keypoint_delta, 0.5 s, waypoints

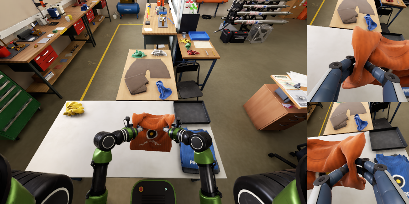R 112 650 320, -7 75 66, 100 5 4, 2, tips 0 -21 143, 12 -1 144, -12 -2 145. L -112 651 322, 10 74 66, 100 -7 -7, 3, tips 0 18 144, 12 -1 147, -12 -2 146. Base. Head 0 52. Camera 1042, 0 78 62, 100 0 0

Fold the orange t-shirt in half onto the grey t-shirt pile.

R500500500505500501496500500t500527488i500482489m500478487 L501499500495502500504501499t500470484i500523486m500521487 B440353502 E499505
